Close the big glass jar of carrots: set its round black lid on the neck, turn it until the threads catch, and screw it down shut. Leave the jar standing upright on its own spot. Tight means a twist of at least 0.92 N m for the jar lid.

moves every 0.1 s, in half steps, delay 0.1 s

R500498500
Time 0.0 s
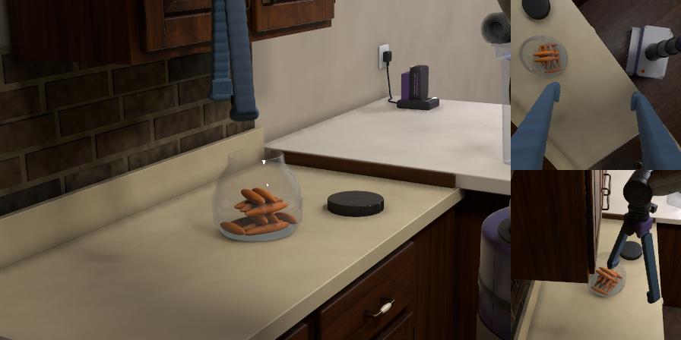C514 R488571624500600500522500402190e550422547

R511498515499502503500
R526498538499504507500
R542498563501508511500
R555498582501510513500
R560498590501510513500
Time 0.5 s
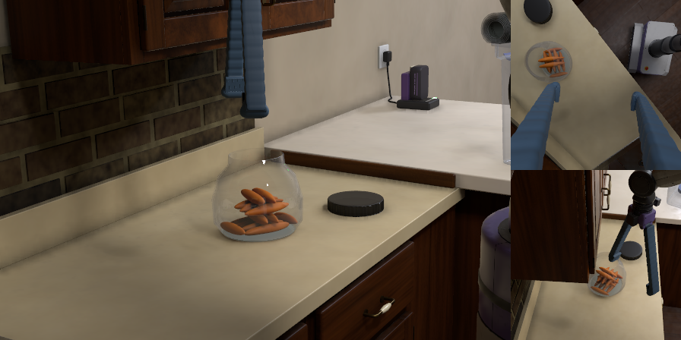C514 R495571634494600500517501402190e554422551

R560500595501512513500
R560502590502512515500
R560500590503512514500
R561500592503512514500
R559504593502510512500
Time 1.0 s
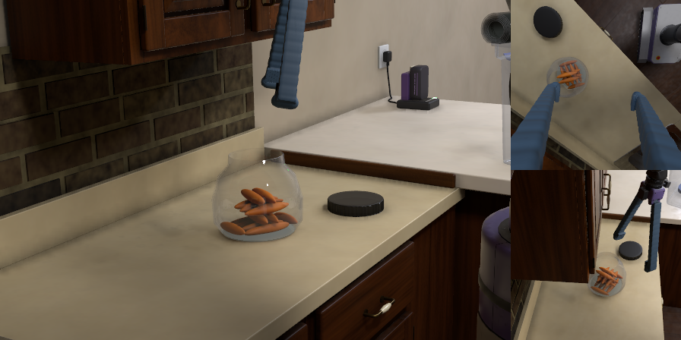C514 R511572660480598501507502400190e566426565

R561506592502510512500
R560506590503512514500
R560506590503512514500
R558506591503512514500
R556510592503512514500
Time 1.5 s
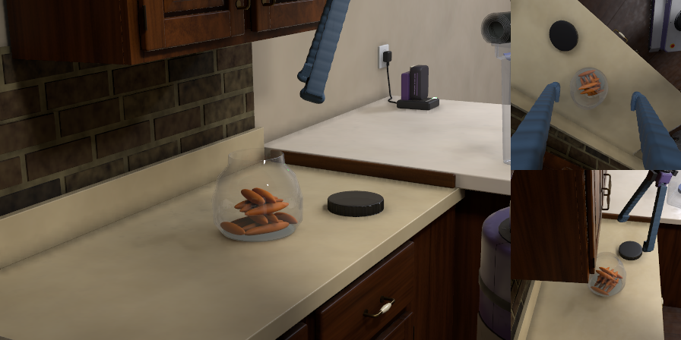C514 R528574685467594503496502400190e579435581

R558510591503512514500
R560512590503512514500
R558516591503512514500
R557518590502512515500
R557520590502514515500
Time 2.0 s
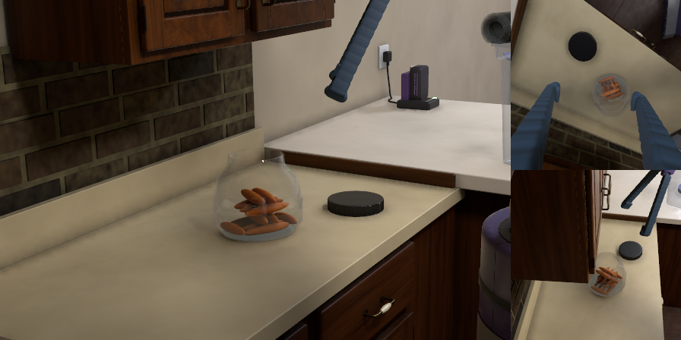C514 R544577710455589507486501401190e592450598

R550522582503512514500
R541520564504510511500
R524512539504506507500
R509504516
R499498503503502501500
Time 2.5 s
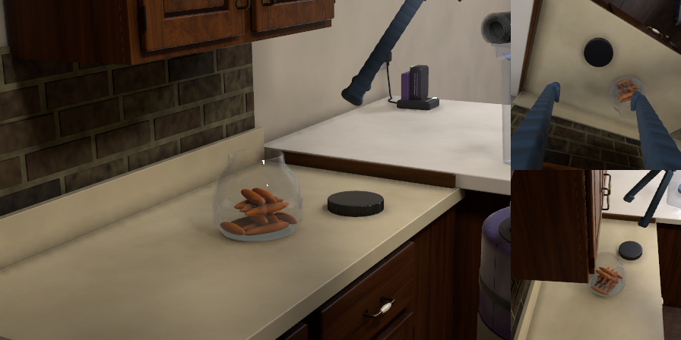C514 R555583727447584511479499402190e604468611

hold
hold
hold
hold
R499496498
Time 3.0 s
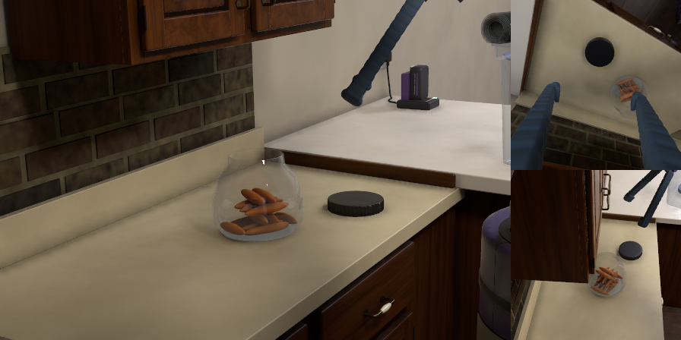C514 R555582727447584512478500402190e604467610

hold
hold
hold
R499500498
R499504498e500504500
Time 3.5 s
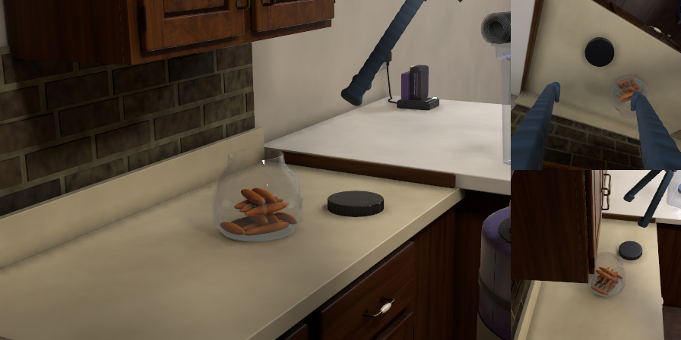C514 R555582727447584512478500402190e604467610

R500514500e500516500
R500526500e500528500
R500536500e500536500
R500542500e500540500
R500546500e500542500
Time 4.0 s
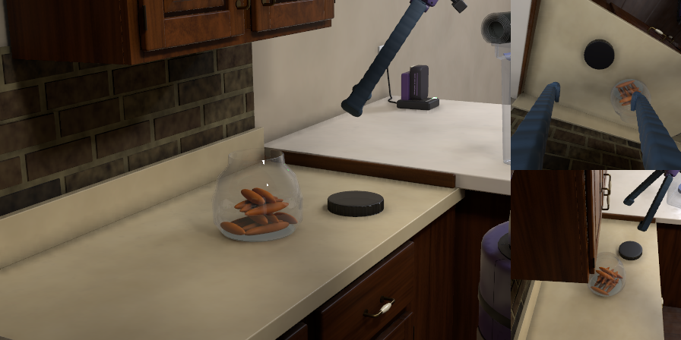C514 R555590727447584512478500402190e604473610

R500542500e500540500
R500536500e500538500
R498532501e499536498
R498532501e499536498
R499534498e499536498
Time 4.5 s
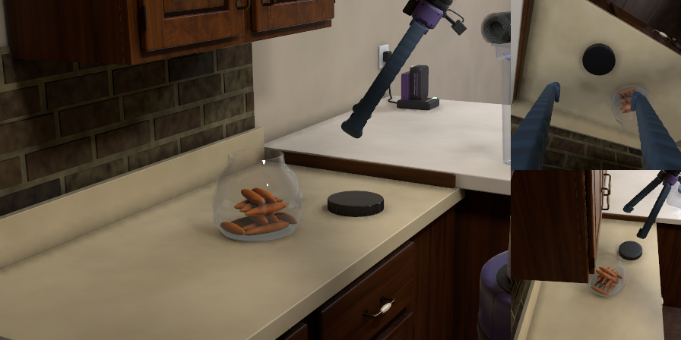C514 R555601727447584512478500403190e604484610

R499534498e501536497
R500534500e502538499
R500536500e500538500
R500536500e500538500
R500534500e500538500
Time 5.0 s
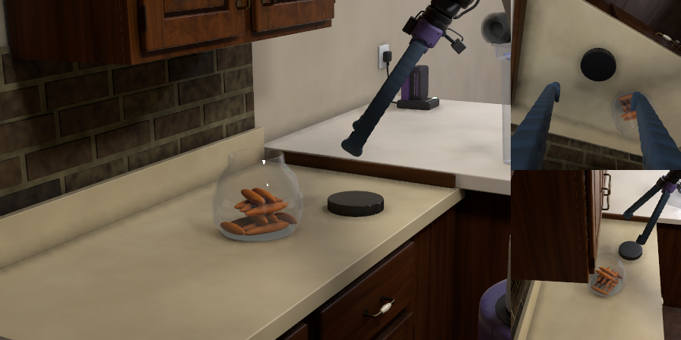C514 R555612727447584512478500402190e604494610

R500534500e500538500
R500534500e501536497
R500536500e500538500
R500536500e500538500
R500534500e500536500
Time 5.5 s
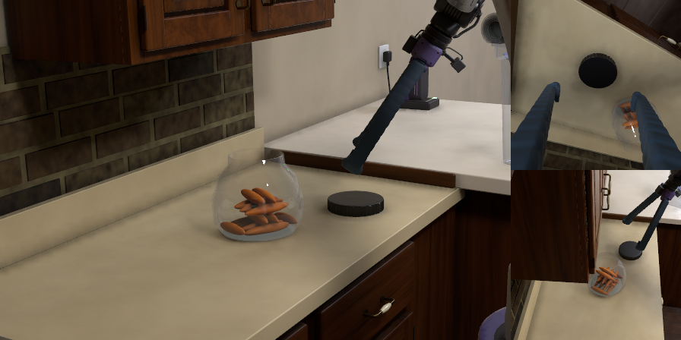C514 R555622727447584512478500402190e604504610

R499532498e501534497
R499534498e501536497
R500532500e499538498
R500522500e501534497
R500510500e501522497
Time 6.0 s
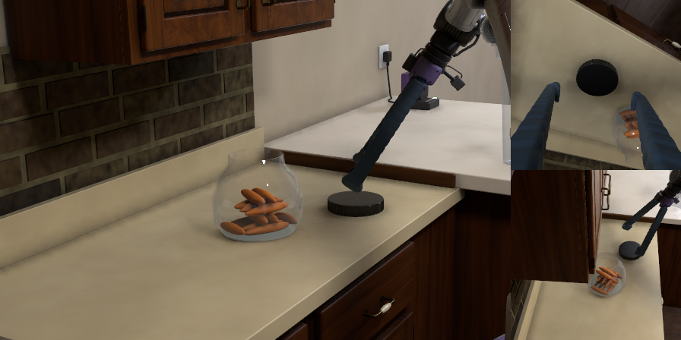C514 R555631727447584512478500403190e604514610

hold
hold
hold
hold
hold
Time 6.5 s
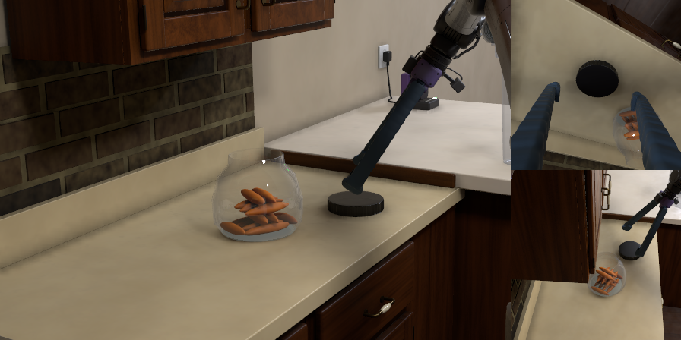C514 R555632727447584512478500403190e604517610

R493518499500500500491
R489540501
R489552501
R496546500
R498536501
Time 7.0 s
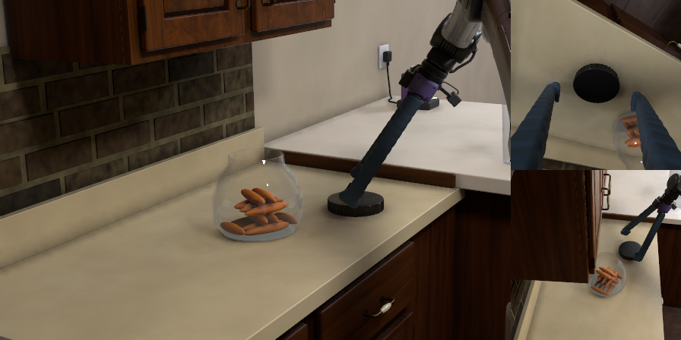C514 R553641727447584511478499402190e603520612

R500528500
R500516500
hold
R500498500
R499498498500500500460
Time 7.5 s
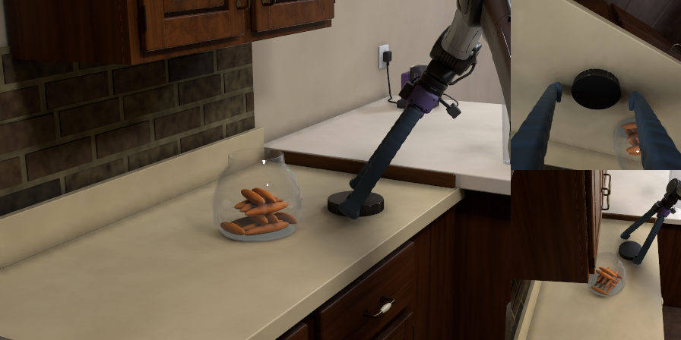C514 R553646727447584512478500402181e603522613

R500498500500500500460
R500498500500500500460
R500498500500500500460
R500496500500500500460
R500498500500500500490
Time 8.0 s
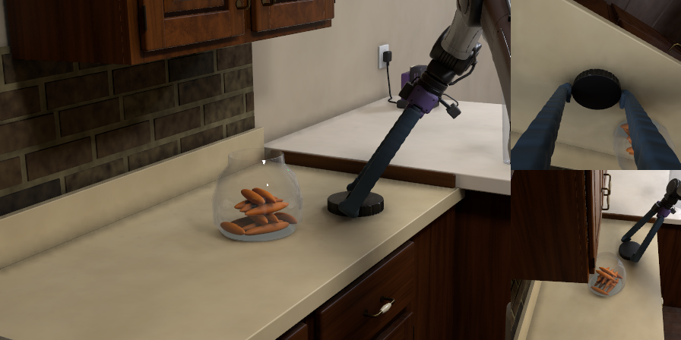C514 R553646727447584512478500402132e603522613

R500498500500500500490
R500498500500500500490
hold
hold
hold
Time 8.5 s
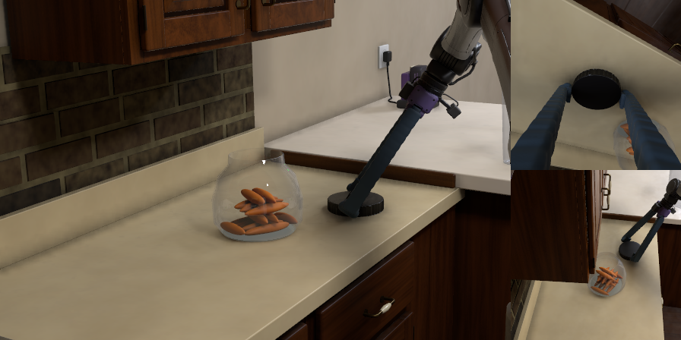C514 R553647727447584512478500402132e603522613

hold
R499470498
R495438496
R489410492502496499500
R481400490500490500500
